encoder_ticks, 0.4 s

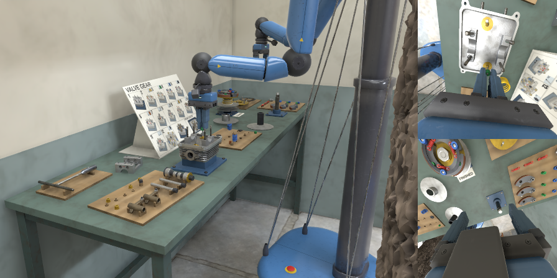R joints 20 28 81 0 -108 -20, 562 -393 265, 0 0 -100, 0 -100 0, 94. L joints 32 -5 100 0 -96 -111, 358 389 136, 0 0 -100, 98 20 0, 11. Torso joints 845. Base. Camera -434 1403 484, 57 -76 -30, -80 -60 0
2278,2362,2964,2048,818,1818,94,2413,1995,3190,2049,959,790,11,845,0,0,2048

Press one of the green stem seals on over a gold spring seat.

2278,2362,2964,2048,818,1818,94,2413,1997,3137,2049,1010,790,0,845,0,0,2048
